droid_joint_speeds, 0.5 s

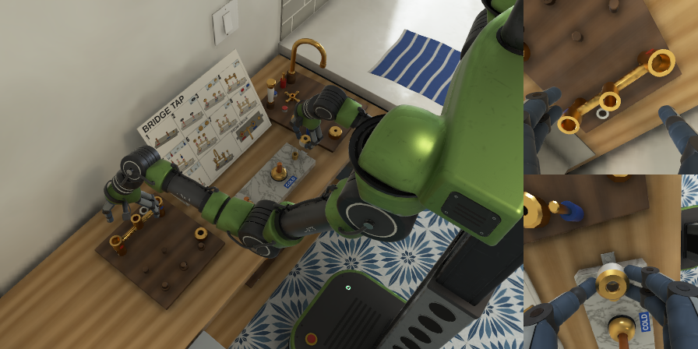R joints -11 -9 113 -12 -65 -162, 467 -170 89, 0 0 -100, -99 11 0, 27, tips 0 -22 145, 12 23 147, -12 21 146. L joints 10 28 72 -26 -69 -137, 672 367 122, 0 -1 -100, 65 76 0, 110, tips 0 64 146, 12 -63 147, -12 -63 147. Torso joints 780. Base. Camera -10 644 1262, 35 -44 -83, -78 -62 0

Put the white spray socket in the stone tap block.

[-0.17, 0.06, -0.14, -0.11, 0.02, 0.21, 0.91, 0.000, 0.000, 0.000, 0.000, 0.000, 0.000, 0.000, 0.000, 0.000, 0.00, -0.01, 0.00, 0.00, 0.03, 0.00, 0.43, 0.000, -0.039, -0.001, 0.000, 0.040, -0.001, 0.000, 0.040, -0.001, 0.000, 0.000, 0.000, 0.000]
